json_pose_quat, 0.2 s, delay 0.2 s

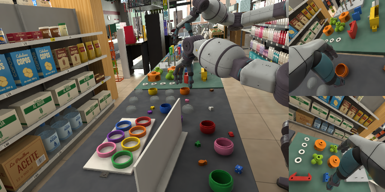R 763 58 272, 0 0 -100, 100 0 0, 119, tips 21 -14 152, 30 130 154, 6 130 155. L 622 377 71, 1 0 -100, -87 50 0, 82, tips 22 -7 154, 30 -109 155, 6 -109 154. Base. Camera 179 1320 402, 58 -73 -35, -80 -58 -12
{"right": {"position": [0.763, 0.058, 0.272], "rotation": [0.000, -0.707, -0.707, 0.000], "gripper": 0.119, "thumb": [0.021, -0.014, 0.152], "index": [0.030, 0.130, 0.154], "middle": [0.006, 0.130, 0.155]}, "left": {"position": [0.622, 0.377, 0.071], "rotation": [0.004, -0.500, 0.866, 0.000], "gripper": 0.082, "thumb": [0.022, -0.007, 0.154], "index": [0.030, -0.109, 0.155], "middle": [0.006, -0.109, 0.154]}, "base": [0.000, 0.000, 0.000]}

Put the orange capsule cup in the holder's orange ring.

{"left": {"position": [0.623, 0.377, 0.037], "rotation": [-0.001, -0.500, 0.866, -0.002], "gripper": 0.063, "thumb": [0.022, -0.017, 0.154], "index": [0.030, -0.098, 0.155], "middle": [0.006, -0.097, 0.154]}}
